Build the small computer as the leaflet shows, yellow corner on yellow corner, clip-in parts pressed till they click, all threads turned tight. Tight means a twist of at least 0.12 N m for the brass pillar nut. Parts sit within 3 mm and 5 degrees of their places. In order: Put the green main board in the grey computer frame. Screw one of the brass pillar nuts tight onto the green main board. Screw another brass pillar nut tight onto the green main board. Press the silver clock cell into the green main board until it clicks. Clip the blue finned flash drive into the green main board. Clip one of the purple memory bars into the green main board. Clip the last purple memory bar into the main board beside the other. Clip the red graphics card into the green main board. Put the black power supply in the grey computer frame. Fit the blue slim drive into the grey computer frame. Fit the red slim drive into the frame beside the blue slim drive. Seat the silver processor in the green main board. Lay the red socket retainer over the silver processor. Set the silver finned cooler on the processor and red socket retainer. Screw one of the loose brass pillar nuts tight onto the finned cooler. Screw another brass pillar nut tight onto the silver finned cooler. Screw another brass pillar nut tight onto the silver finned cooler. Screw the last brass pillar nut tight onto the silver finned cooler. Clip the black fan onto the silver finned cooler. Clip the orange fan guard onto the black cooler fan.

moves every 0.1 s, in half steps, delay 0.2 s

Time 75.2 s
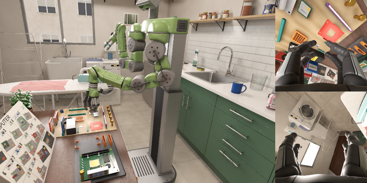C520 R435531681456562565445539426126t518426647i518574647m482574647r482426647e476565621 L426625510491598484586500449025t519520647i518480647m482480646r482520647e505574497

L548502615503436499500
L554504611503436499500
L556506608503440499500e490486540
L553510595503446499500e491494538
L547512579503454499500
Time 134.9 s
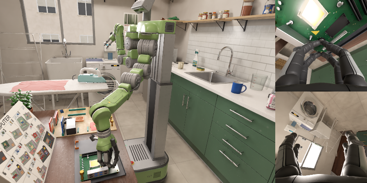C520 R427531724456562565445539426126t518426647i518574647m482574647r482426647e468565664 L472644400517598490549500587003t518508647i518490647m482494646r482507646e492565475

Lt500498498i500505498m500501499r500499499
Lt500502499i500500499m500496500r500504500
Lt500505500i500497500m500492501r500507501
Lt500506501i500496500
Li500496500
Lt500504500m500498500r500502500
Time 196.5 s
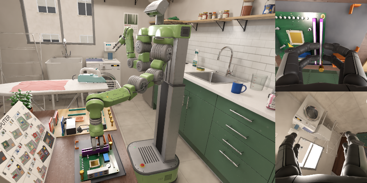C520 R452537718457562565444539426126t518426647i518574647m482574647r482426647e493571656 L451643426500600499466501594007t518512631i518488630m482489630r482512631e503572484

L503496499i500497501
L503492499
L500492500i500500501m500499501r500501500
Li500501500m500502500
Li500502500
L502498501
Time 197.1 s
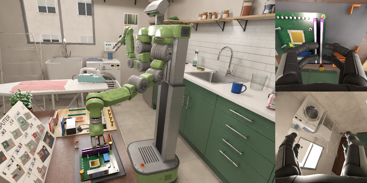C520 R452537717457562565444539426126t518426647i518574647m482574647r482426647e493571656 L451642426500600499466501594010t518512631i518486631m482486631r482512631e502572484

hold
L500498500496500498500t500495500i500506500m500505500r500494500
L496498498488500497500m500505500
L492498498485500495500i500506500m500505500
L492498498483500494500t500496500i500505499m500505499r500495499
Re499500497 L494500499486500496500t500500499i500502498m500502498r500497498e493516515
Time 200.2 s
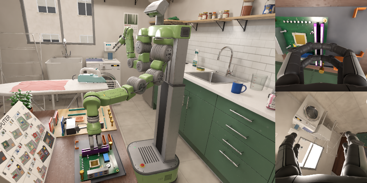C520 R452537717457562565444539426126t518426647i518574647m482574647r482426647e494570655 L449642425505599487467514593000t518505629i518495630m482494629r482505629e501575487

L502460501t500496497i500509494m500509495r500491495
L500446500t500501500i500502499m500502499r500498499
L502446501i500501499m500501499r500499499
L503462499t500501500r500499499
L502484501500500500500
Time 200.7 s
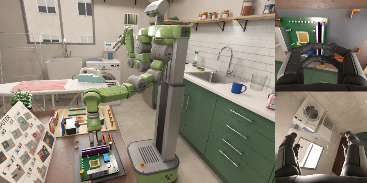C520 R452537717457562565444539427126t518426647i518574647m482574647r482426647e494570655 L449636425505599487467514593000t518506629i518495630m482494630r482505630e501572488

hold
hold
L503500499t500499500m500502499r500498499
Lt500504505i500494507m500496504r500504504
Lt500526517i500472518m500472518r500528518
L502498501t500551519i500454520m500453520r500547520
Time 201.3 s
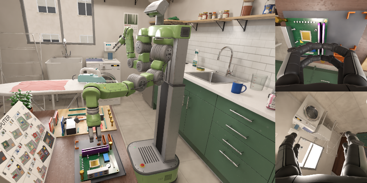C520 R452537717457562565444539426126t518426647i518574647m482574647r482426647e494570655 L449631425505599487467514593000t518508630i518494630m482493630r482506630e501571488

Lt500556511i500443510m500442512r500559512
Lt500541500i500458500m500459501r500542501
Lt500520496i500475496m500476496r500524496
Lt500508498i500487497m500489497r500511497
hold
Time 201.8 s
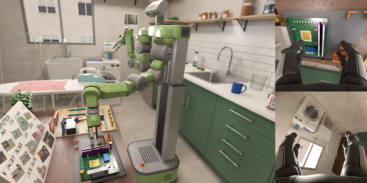C520 R452537717457562565444539426126t518426647i518574647m482574647r482426647e494570655 L449631425505599487467514593119t518570648i518434649m482433649r482567649e501570488

Li500497499
hold
Lm500501500 B501499500
B507492500
B516480500
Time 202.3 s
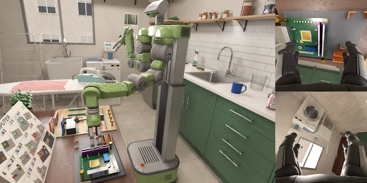C520 R452537717457562565444539426126t518426647i518574647m482574647r482426647e493570655 L449631425505599487467514593126t518575647i518426647m482425647r482574647e501570488

B526468500
B534459501
B538455501
B538455500
B534459500
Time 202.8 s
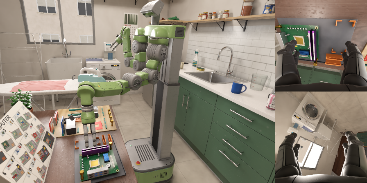C520 R437537728456562565444538426126t518426647i518574647m482574647r482426647e476571668 L435631435504599487467514593126t518575647i518426646m482427647r482574647e484570500

B527468500
B517479501
hold
hold
hold
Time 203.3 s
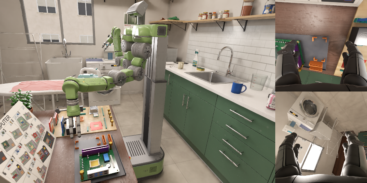C520 R417538741457562565445539426126t518426647i518574647m482574647r482426647e461570678 L416631448505599486467515593126t518575647i518426646m482427647r482574647e469571510

hold
hold
hold
hold
hold
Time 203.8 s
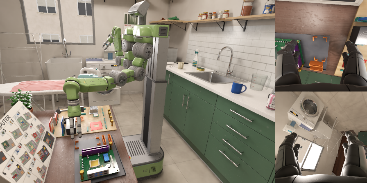C520 R420537739456562565444539426126t518426647i518574647m482574647r482426647e461570678 L418631447505599487467514593126t518575647i518426646m482427647r482574647e469570510

hold
hold
L502496501t500499500i500501500r500499500
L496474505500504500500t500493500i500507500m500506500r500493500
L490450513500510500500t500488500i500512500m500511500r500488500
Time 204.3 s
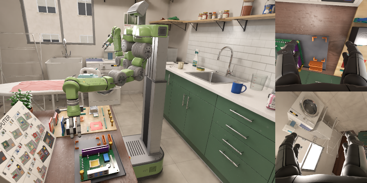C520 R419537740456562565444539426126t518426647i518574647m482574647r482426647e461570678 L417631448505599487467514593126t518575647i518426646m482427647r482574647e469570510

L477432527501522498500t500489500i500512500m500511500r500489500
L463428542502534496500t500491499i500511499m500510499r500490499
L446432559502548496500t500494500i500512500m500510500r500490500
L435440569503558495500t500495500i500512500m500511500r500490500
L427452576505566494500t500495500i500513500m500511500r500489500
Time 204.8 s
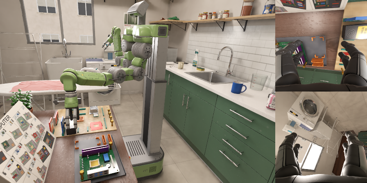C520 R419537740456562565444539426126t518426647i518574647m482574647r482426647e461570678 L411617454504599486485514598102t518560647i518442646m482441647r482559647e466564514

L423462581507568494500t500493500i500512500m500511500r500489500
L421474585507570494500t500492500i500512500m500511500r500489500
L421482585506572496500t500491500i500512500m500511500r500489500e453486525
L421490585508572497500t500491500i500512500m500512500r500488500
L422496583510570498500t500491500i500512500m500512500r500488500
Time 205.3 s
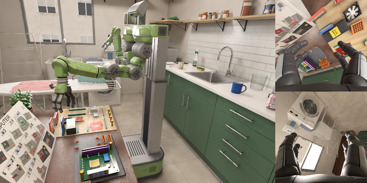C520 R419537740456562565445539426126t518426647i518574647m482574647r482426647e461570678 L391607475501599489544510589074t518550647i518460647m482457647r482543647e455558520

L420496582510570498500t500491500i500512500m500512500r500488500
L423500579510568498500t500490500i500511500m500512500r500488500
L432506570510562498500t500488500i500505500m500511500r500489500
L444516558507550499500t500488500i500504500m500506500r500494500
L465528537504532500500t500488500m500504500r500496500
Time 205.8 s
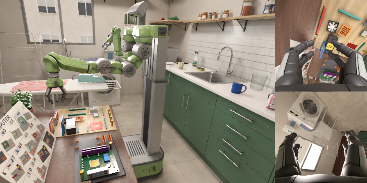C520 R419537740456562565445539426126t518426647i518574647m482574647r482426647e461570678 L370606496500600497589502546043t518535647i518477647m482474647r482526647e441552525

L486536516504514502500t500498499i500506499m500506498r500494498
L498526504501504503500t500494498i500513496m500513496r500487496
Lt500499500i500501500m500501500r500499500
Lt500492499i500506498m500507498r500493498
Lt500501501i500493502m500493502r500507502
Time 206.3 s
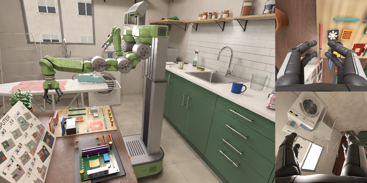C520 R419537740456562565445539426126t518426647i518574647m482574647r482426647e461570678 L363613503501600500596499528026t518525646i518483646m482483645r482517645e437552527

L503500499t500499500r500505501
R503508499e499500497 L503510499t500501501e496516498
R503524499e499524497 L503524499e499530497
R503542499e497544501 L504542500e498544499
R503552499e497554501 L503550499e498552499
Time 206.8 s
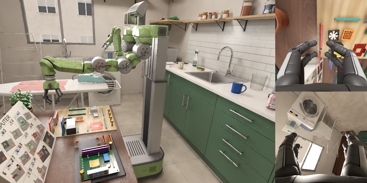C520 R419538740456562565445539426126t518426647i518574647m482574647r482426647e461571678 L363614503500600499596500528025t518521646i518480646m482480646r482519646e437554527

R503556499e498556499 L503556499e498554499
R503552499e498552499 L503552499e498550499
R503540499e497542501 L504542500e498544499
R504524500e497528501 L503524499e498530499
hold
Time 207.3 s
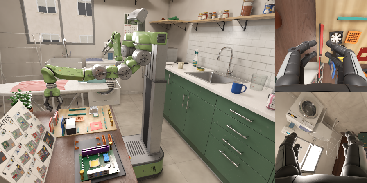C520 R419552740456562565445539426126t518426647i518574647m482574647r482426647e461586678 L363628503500600499596500528025t518521647i518480646m482480647r482520646e437569527

R503500499
hold
hold
hold
L503516504502500501500
